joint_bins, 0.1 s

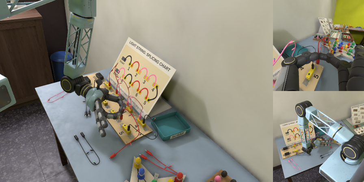R joints 1 76 7 116 -91 88 -78, 509 -228 147, 2 -99 -16, -100 -2 -1, 0, tips 0 -11 159, 30 116 164, 0 7 161, -30 117 164. Torso joints 709. Base. Camera -15 -559 751, 70 36 -61, 52 -85 9

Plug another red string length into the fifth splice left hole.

127 133 126 122 124 127 126 0 128 128 128 128 128 128 128 128 128 128 128 128 128 128 128 128
